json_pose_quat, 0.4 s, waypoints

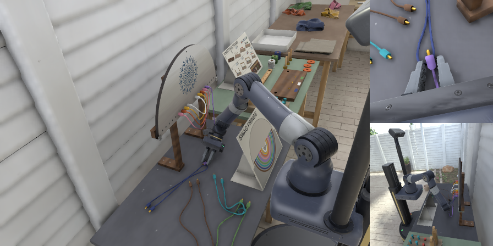R 554 -91 18, 12 74 -67, 98 -18 -2, 23. Base. Camera 28 868 1040, 45 -69 -57, -87 -48 -10
{"arm": {"position": [0.554, -0.091, 0.018], "rotation": [0.267, -0.703, -0.582, -0.309], "gripper": 0.023}, "base": [0.000, 0.000, 0.000]}

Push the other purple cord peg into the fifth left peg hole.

{"arm": {"position": [0.553, -0.091, 0.018], "rotation": [0.266, -0.706, -0.579, -0.310], "gripper": 0.000}}
